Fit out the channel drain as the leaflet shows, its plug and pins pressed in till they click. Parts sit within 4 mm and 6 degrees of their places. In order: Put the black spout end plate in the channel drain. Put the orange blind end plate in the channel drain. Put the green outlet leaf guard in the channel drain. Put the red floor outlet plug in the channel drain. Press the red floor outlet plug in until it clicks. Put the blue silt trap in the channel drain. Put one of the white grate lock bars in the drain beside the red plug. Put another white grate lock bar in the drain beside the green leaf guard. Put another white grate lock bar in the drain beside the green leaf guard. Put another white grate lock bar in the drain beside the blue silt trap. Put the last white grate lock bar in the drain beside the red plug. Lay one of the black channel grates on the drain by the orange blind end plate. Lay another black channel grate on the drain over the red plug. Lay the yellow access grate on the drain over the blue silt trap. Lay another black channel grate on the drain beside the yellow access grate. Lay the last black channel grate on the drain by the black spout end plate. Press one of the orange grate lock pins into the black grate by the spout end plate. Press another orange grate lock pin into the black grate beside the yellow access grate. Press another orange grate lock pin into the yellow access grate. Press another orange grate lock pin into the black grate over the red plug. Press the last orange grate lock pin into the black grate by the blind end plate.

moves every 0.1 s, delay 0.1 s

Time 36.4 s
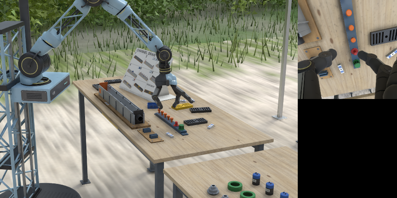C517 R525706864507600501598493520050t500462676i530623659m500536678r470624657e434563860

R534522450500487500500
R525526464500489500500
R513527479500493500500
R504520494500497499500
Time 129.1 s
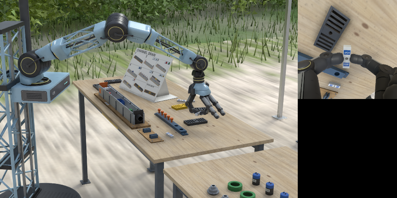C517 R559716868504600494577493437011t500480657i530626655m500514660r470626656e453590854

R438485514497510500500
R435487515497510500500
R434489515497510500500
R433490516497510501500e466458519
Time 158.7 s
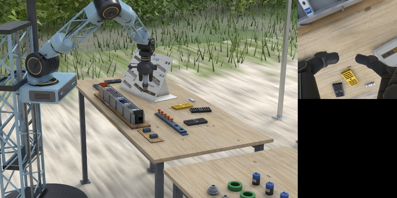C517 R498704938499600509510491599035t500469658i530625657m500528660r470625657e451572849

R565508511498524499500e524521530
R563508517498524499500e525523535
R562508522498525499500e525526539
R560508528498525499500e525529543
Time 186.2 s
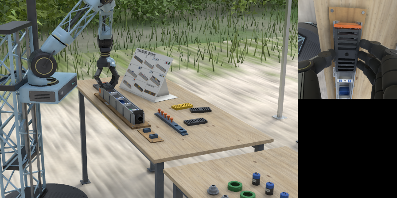C517 R429711997502600501592497538051t500460676i530535678m500535678r470535678e435559914

Rt500509498i500495499m500496499r500496499
Rt500501500i500499500m500499500r500499500
Rt500499500i500501500m500501500r500501500
hold
Rt500499500i500501500m500501500r500501500
R500498500i500501500m500501500r500501500
R500489502t500496500i500505500m500504500r500505500
R498480506t500492500i500509500m500509500r500509500
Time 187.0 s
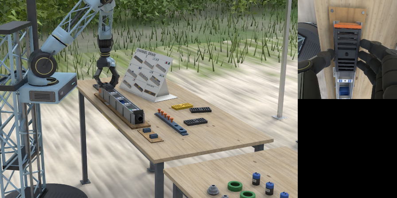C517 R429710997502600501592497538055t500458676i530536678m500537678r470537678e435559914

R492481523t500490500i500512500m500512500r500511500e497500507
R486489542t500491500i500510500m500511500r500510500e501510525
R482499558499500500500e502520541
R481503563e500524548
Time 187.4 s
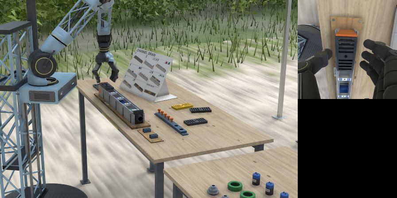C517 R427704999502600502592497538074t500450676i530547678m500547678r470547678e434559917

R479507563t500499500e498528550
R480510563e496529550
R480515562e493532551
R481518560e492534550
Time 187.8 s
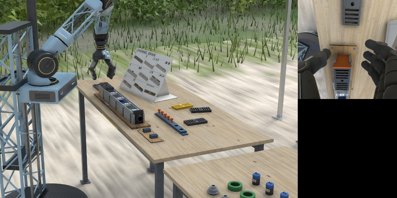C517 R418707999502600500592498538079t500447676i530550678m500550678r470550678e433573942

R482525555e491537547
R486531546e492537542
R491533529
R496528513
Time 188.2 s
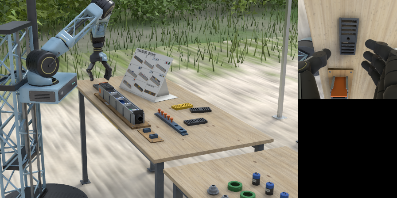C517 R411716999502600500592498538079t500447676i530550678m500550678r470550678e430585956

R499517502
hold
hold
hold
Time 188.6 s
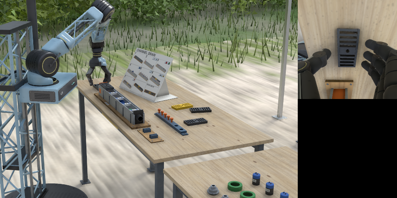C517 R410724999503600500592497538079t500447676i530550678m500550678r470550678e429590961

hold
R501505499t500503500i500497500m500496500r500496500
R502510498t500505500i500495500m500495500r500495500
R502512498m500495500r500495500
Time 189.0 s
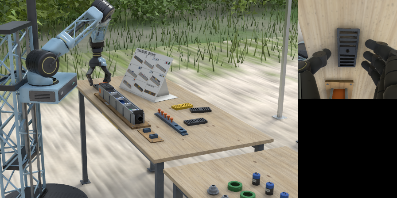C517 R410725999503600501592497538077t500448676i530549678m500549678r470549678e429591962

R501511499500499500500t500505500i500495500m500495500r500495500
R500508499t500505500i500495500m500495500r500495500
R500506500t500505500i500495500m500495500r500495500
Rt500505500i500495500m500495500r500495500
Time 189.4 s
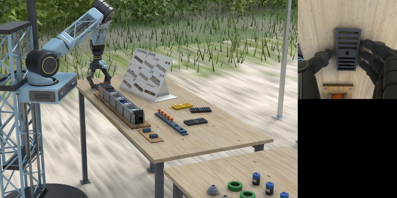C517 R411729999503600501592497539066t500454676i530543678m500543678r470543678e430593963

Rt500505500i500495500m500495500r500495500
Rt500505500i500494500m500495500r500495500
Rt500505500i500494500m500495500r500495500
Rt500506500i500494500m500495500r500495500
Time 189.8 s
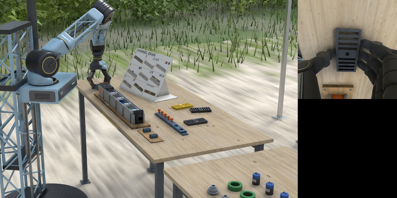C517 R411729999502600501592498539057t500457676i530537679m500538678r470537678e430593963

Ri500494500m500495500r500495500
Rt500501500i500500499m500495500r500499500
Rt500505499i500498499m500499500r500498500
Rt500511498i500495499m500497499r500496499
Rt500517496i500492498m500494498r500493498
Rt500517496i500491498m500493498r500492498
Rm500492498r500492498
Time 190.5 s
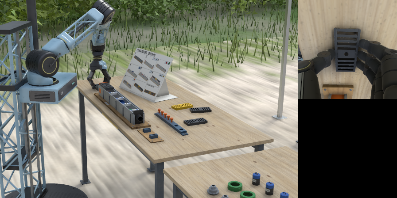C517 R411729999502600501592498539051t500460676i530534678m500534678r470534678e430593963

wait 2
R501486499
R501471496e501483487
R504454485e503470474
R508449471e505462464
